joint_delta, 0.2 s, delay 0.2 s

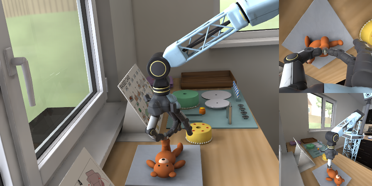R joints -60 66 -38 66 39 61 134, 697 554 888, -1 -2 -100, -41 -91 3, 16, tips 0 -22 157, 30 95 176, 0 17 160, -30 95 176. Torso joints 557. Camera 235 1447 1398, 51 -81 -31, -86 -51 -9

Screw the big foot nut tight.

R528478568508423464123518t500492500i500518490m500509500r500525485
